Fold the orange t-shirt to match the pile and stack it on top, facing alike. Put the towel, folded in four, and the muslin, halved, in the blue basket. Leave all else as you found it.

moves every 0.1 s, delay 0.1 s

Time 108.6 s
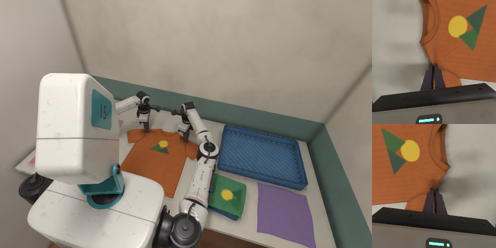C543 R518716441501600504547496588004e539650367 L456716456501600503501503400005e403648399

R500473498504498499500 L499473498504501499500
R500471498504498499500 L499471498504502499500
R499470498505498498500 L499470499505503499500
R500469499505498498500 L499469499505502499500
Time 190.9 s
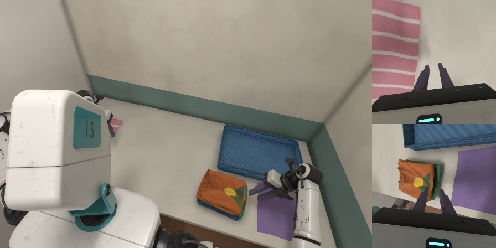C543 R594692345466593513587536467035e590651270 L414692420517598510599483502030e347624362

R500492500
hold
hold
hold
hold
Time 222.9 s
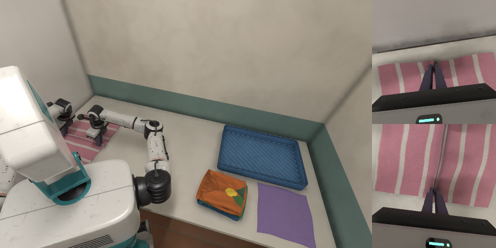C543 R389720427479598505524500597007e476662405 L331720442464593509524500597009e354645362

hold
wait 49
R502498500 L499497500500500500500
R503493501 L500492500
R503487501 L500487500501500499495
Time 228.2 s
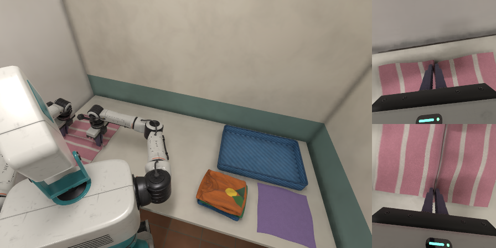C543 R390720427479598505524500597007e476661405 L331719442464593509524500597008e353645362

R503482500501500499500 L501482501
R503479500 L501480501
R503478501501500499500 L502478501501500500500
R503477501 L502477500501500499500
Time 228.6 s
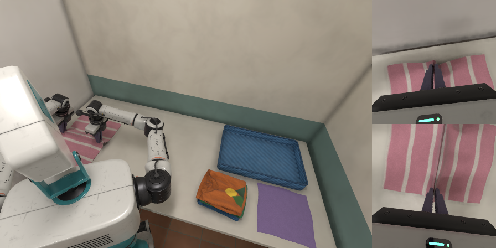C543 R391710427480598507524498597007e477656405 L332710443465593510524498597005e352639361

R503477500501500500500 L501476500501501499500
R504476501502500500500 L502477500501501499500
R505476502 L503477501501500499500
R505477502501500499500 L504478501501500499500
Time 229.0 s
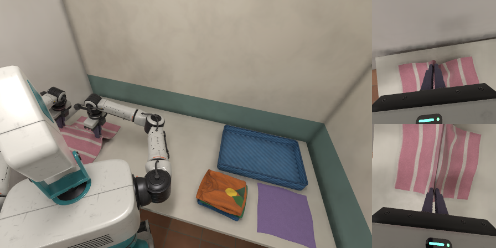C543 R392700428480598509524496597007e478651406 L334700443467594512525496597005e351634360

R505480501501501499500 L504479501501500499500
R506481501502501499500 L506480502501501498500
R509481502502500499500 L508480502502501498500
R512480503503500498500 L511481502502501498500
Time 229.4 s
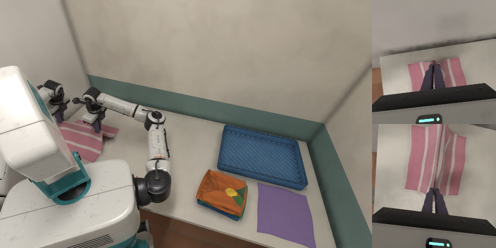C543 R395691428481598511525494597007e479646406 L337691443470594514526494596005e352630359

R514480504503501498500 L513480503502501497500
R517480504503501498500 L516480504503501497500
R520480505503500499500 L518480505503501497500
R521479505504500498500 L520480505503501496500
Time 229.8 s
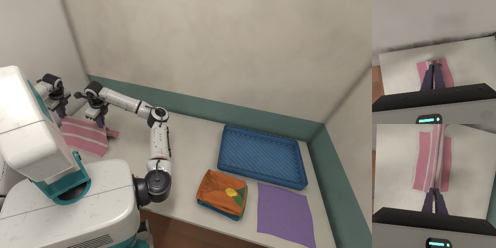C543 R402682431483597516526489596007e484641406 L343682445474595518527489596005e354626358

R522480506504501498500 L521480506503501496500
R521481505504501498500 L521480506504501496500
R521482505504501498500 L521482506504501496500
R521483505503501498500e515487497 L520484505503501496500
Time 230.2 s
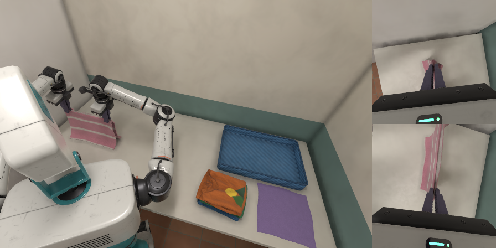C543 R412674433485596522527482595007e490637406 L353674448480595523528482594005e358623358

R519485505503501498500e515484496 L518485505503501497500
R517487504503501498500e513487496 L516486505503501498500
R515489503503501498500 L514488504502501497500
R512491503 L511491503
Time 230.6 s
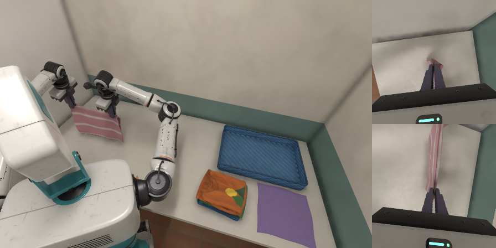C543 R419668435487595527528477593007e496632404 L360668450485595527528478593005e363621359

R509493502501500499500 L507494503502500499500
R505496501 L504497502
hold
hold
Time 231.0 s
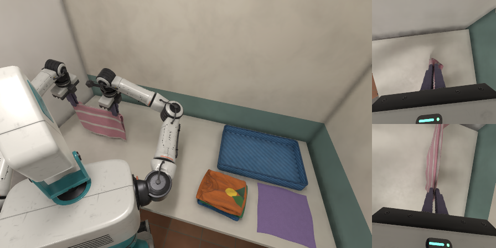C543 R421666436488595527527477593007e497631404 L362666450486595528528476593005e364621359

L499500501500500500500
hold
hold
hold
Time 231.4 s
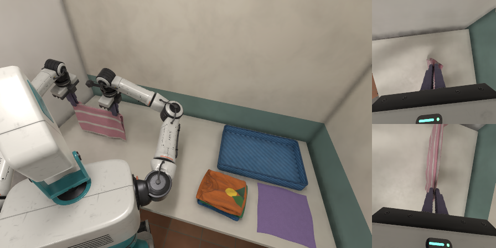C543 R421666436488595527527477593007e497631404 L362666450486595528528476593005e365621359

hold
hold
hold
hold
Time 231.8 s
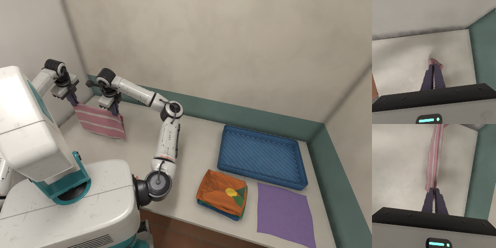C543 R421666436488595527527477593007e497631404 L362666450486595528528477593005e365621359

hold
hold
hold
hold
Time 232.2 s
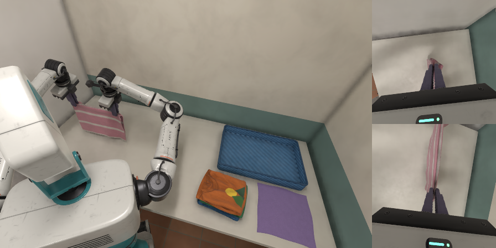C543 R421666436488595527527477593007e497631404 L362666450486595528528477593005e365621359

hold
hold
hold
hold
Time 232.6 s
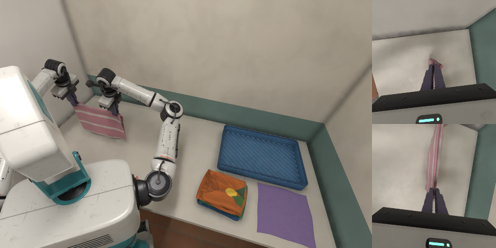C543 R421666436488595527527477593007e497631404 L362666450486595528528477593005e365621359

hold
hold
hold
L499500500
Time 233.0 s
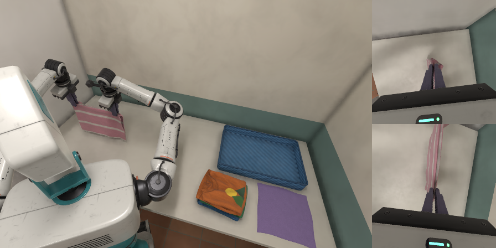C543 R421666436488595527527477593007e497631404 L362666450486595528528477593005e365621359

R500502497501500500500 L499502498
R499505494 L498504495501500499500
R498507492502501499500 L497506492
R497508491502501499500 L496508490502501499500
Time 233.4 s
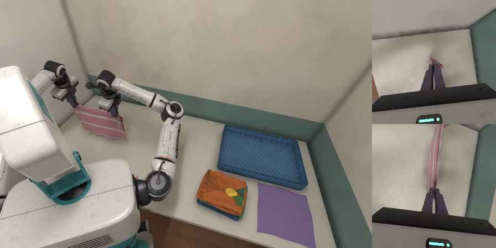C543 R421668434488595529528475593007e498632404 L362668448487595529528476593005e358619356

R497510489502500499500 L496510489502501498500
R497511487502500499500 L496510487502500498500
R496512486502501499500 L496512486502500498500
R496514485502501499500 L495514485502501498500
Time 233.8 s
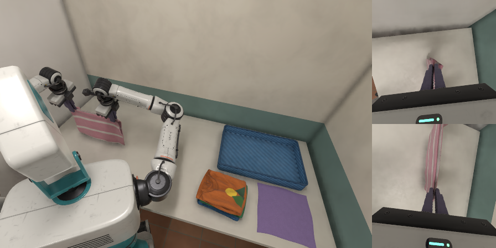C543 R419672428489594532528472592007e498633404 L360673443489594532528472592005e345616350

R495516484502500498500 L495516484502501498500
R495518482502500498500 L495518482502500498500e475496482
R495520480503501498500 L494520480503500498500
R495522480503501498500 L494522479503501497500
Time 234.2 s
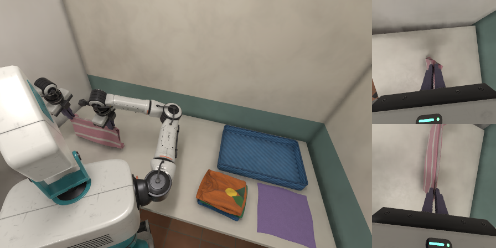C543 R417680420491593536528468590007e496636405 L358680435491593536528468591005e334615342

R494522479503501498500e490502501 L494523478503501497500
R495522479503501497500e489495500 L494523478502501497500
R495521479503500497500e487495500 L494522478502501497500
R495521479503500498500e485499500 L494522479503500497500
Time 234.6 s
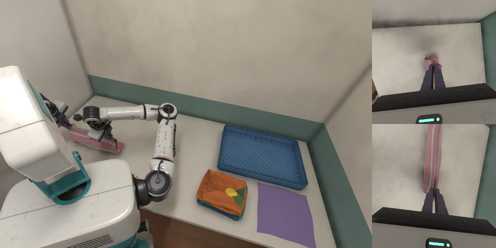C543 R415690411494591540528463589007e491635405 L356690426496592539528463589005e324617334

R495521479503501498500 L494522479503500498500
R495521479503501498500 L494521478503501498500
R494521478503501498500 L494521478503501497500
R494522477503500498500e476500498 L493522477503500497500
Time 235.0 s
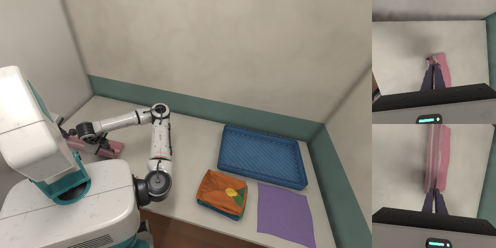C543 R413700402497589545528458586007e482637405 L354700416499590544527458587005e316621325

R494521478503500498500e476493496 L493522478503500497500
R495519479503501498500e474496495 L494521479502500497500
R495518481503501499500 L495518480502500497500e485516481
R496516483503500499500 L495515482503501498500e484520479
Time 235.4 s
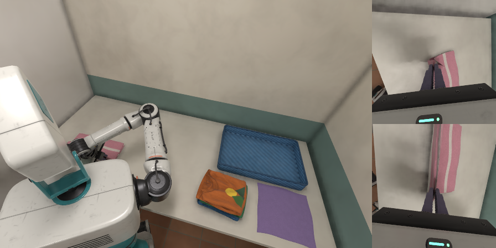C543 R410708392499587549528453584007e471637403 L352709407503588547525453585005e309627316

R496513484503500499500e478499493 L495513484503501498500e487518481
R496511485503501499500e477491491 L496512486502500498500e490514483
R497510486502501499500e479494492 L496510487502500498500e491515483
R497509488502500499500 L496509488503500499500e491518483
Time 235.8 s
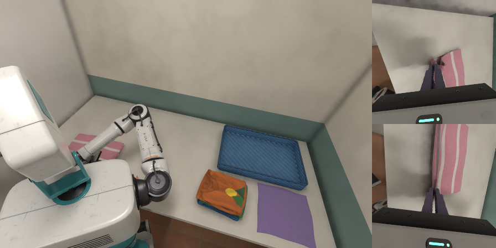C543 R409714386500585553528449582007e462635399 L350714400506586551524449583005e304634308

R498507490502500499500 L497507490502500499500e493514485
R499505493 L497505493501500499500
R499503497
R500501499
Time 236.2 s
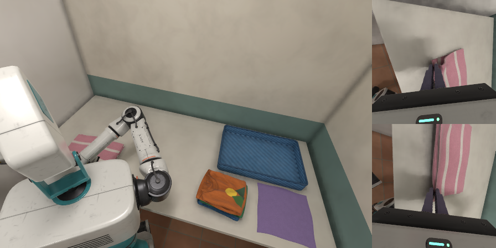C543 R408716383501584554527448581007e457637398 L349716397507585553524447582005e302638303

L500500500
hold
R500500500500500500503 L500500500500500500514
R500500500499500500500 L499501500499500501505
R500500499497500500513 L499501500497500501515
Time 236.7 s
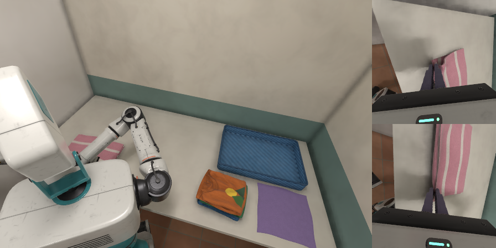C543 R408716382500585553527449581007e458637398 L349716397507585552524448582005e302638304

R500501499495500501500 L499501499495499501500
R500501499494499502523 L500501498494499502517
R500501498494499502500 L500501498494500502500
R499501497493499502500 L500501498494500502500
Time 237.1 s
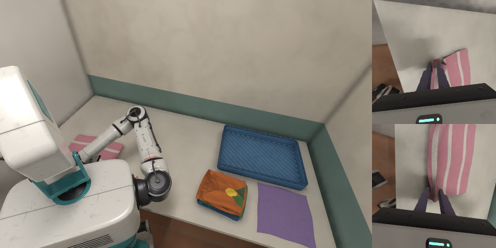C543 R408717382498589546527456586030e463638400 L349717396504589544524456586030e304636308

R498501496493499502500 L499501496493499502500
R498501494494499502500 L498501494493499502500
R497501490494499502500 L498501490493500502500
R496502487493499502500 L497501487493500502500
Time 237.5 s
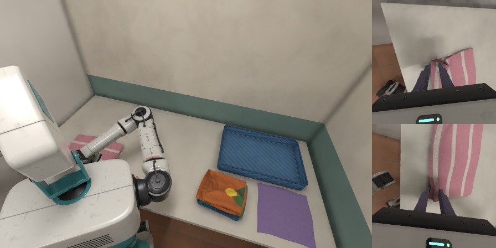C543 R407717379495593537527466590030e466639402 L348717393502594535525466591030e305634311

R496502485493499501500 L496501485493499502500
R496501484493499501500 L495501483493499502500
R496501484493499502500 L495501484493500502500e501495499
R496501486494499502500 L496501486494500501500e501495499
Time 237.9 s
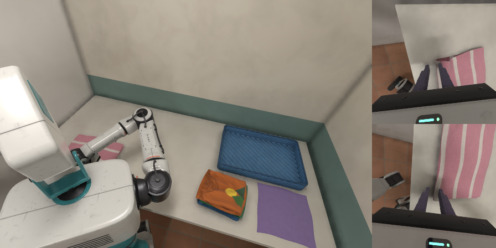C543 R406718373493596528526475593030e467641402 L347718387499597526525475594030e305633311

R497501489495499502500 L497501489495499501500
R498500492496499501500 L498500492495499501500
R500497498496500501500 L500497497496501502500
R502493504497502501500 L502493502497502501503
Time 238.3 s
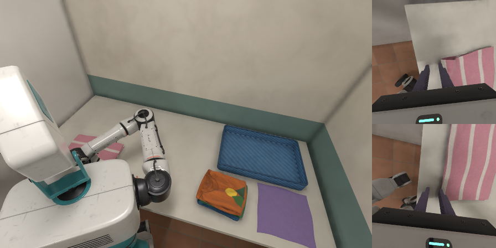C543 R405717369491598520526483595030e469643403 L346717383497598518525483595030e306631312

R504487508497503501500 L503487504497503501500
R504482510497503501503 L504482506498503501500
R506479513497504501500 L505479507498504501500
R507478514498505501504 L506478508498505502504
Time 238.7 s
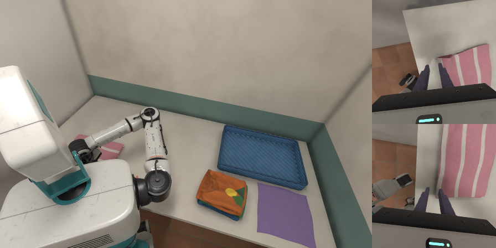C543 R406711372490598516530487595030e473642404 L347711385497599515529487595033e308628314

R506478514498505501500 L506478508498505502500
R505479513498504501500 L505479507498504501500
R504484511499503501500 L503483506499503500500
R503489507499503501500 L503489504499503500500
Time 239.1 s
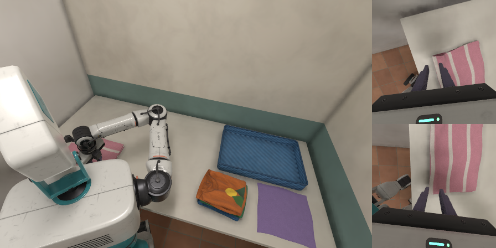C543 R409701379489598514537491593034e482638405 L350701389496599512536490593034e311624318

R502494504 L502494502
hold
R500500500
hold
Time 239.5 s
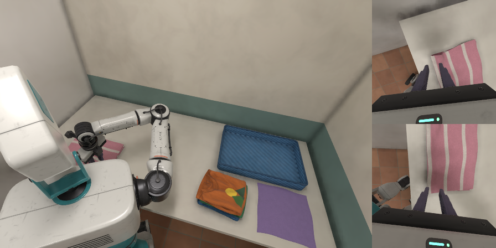C543 R409700380489598513538492592034e484637405 L350700389496599512538491592034e312623319

hold
hold
R500500499
hold
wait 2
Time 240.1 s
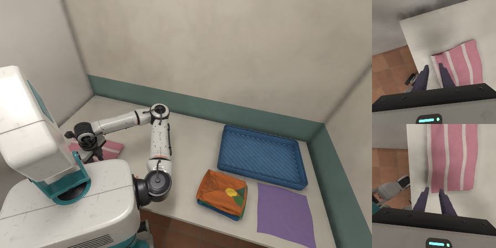C543 R409700379489598513538492592034e483637405 L350700389496599512538491592034e312623319

R501500504500502500503 L501500500500503501503
R501500508499505500504 L503501500500505501505
R502501512498508500500 L504501500500507500500
R502501514498509500506 L505501500500509500507e501498500
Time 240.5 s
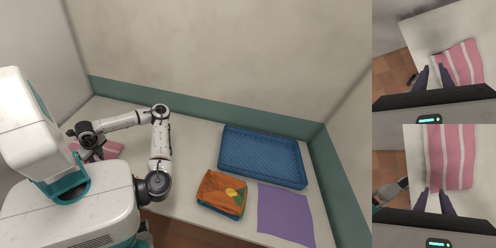C543 R410700383490599513545493589038e485638405 L351700389496599512544491589034e312623319

R503501516498510501500 L506501499501510501500
R503501518498511501500 L507501499501511501500
R503501519498512501500 L507501500500513500500
R503502520498513500504 L507501500500513500504
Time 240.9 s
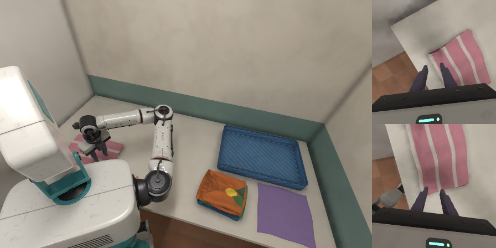C543 R411700390491599511559497581040e488639406 L354700389497599513559491580041e312623320

R503502521497513500500 L508501499501513501500
R503501521497513501500 L509501499501514501500
R503501521498514501500 L509502499500514501500
R502502520498514500504 L508502500500514501503
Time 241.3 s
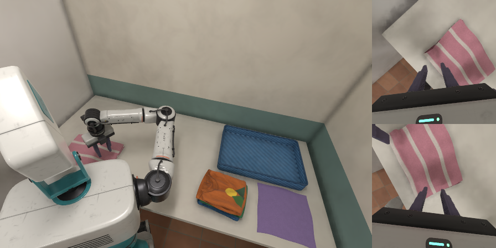C543 R412701398492599508573500569044e490640406 L357701389499599514573491568045e312624320

R501502519498514500500 L508502500501514501500
R501502518498514500500 L509502499501514501500
R501502516498513500500 L509502499501513501500
R499502514498512500500 L509502500501512501500
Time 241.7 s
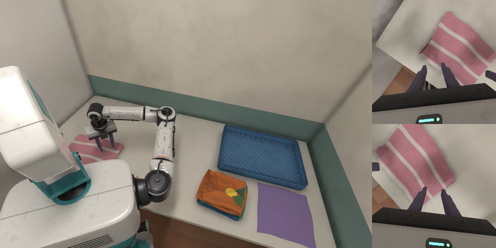C543 R412702408494600506587503550048e491641406 L361702389500599516587492549048e312625322

R497503513498512500500 L509503500501512501500e503498504
R495504513498512500500 L509504500501513501503
R492504514498513500500 L510504500501513501500
R488505514498513499500 L511505500501513501500
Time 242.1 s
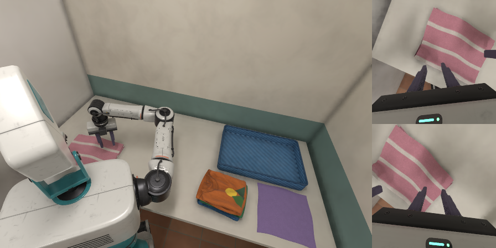C543 R410703414495600503595504532048e488642406 L366703389501599517595493531048e313625324

R486506515498513499500 L512506500501513501500
R485507515498514500500 L512507500501513501500
R483507515498514500500 L512507500501513502500
R482508514498513499500 L512508500501514502500
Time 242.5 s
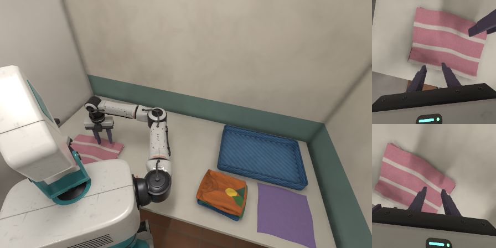C543 R403706420497600500599503511048e478644405 L371706389502598518599496511051e315626327

R482508514498513499500 L512508500502513501500
R482507514499513500500 L512507501502512501500
R482506512499511500500 L511506501501511501500
R483507511499510499500 L510506500501510501500
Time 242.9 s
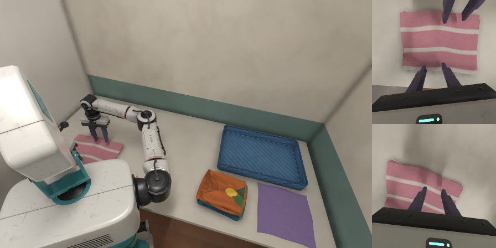C543 R395709425498600497600502492048e467646403 L376710389504598519600498492051e316627330

R485506510499509499500 L508506500501509501500
R487505509499508500500 L507505500501508501500
R490504508500506500500 L506504501501506500500
R493503506500505500500 L505503500500505500500e502498502
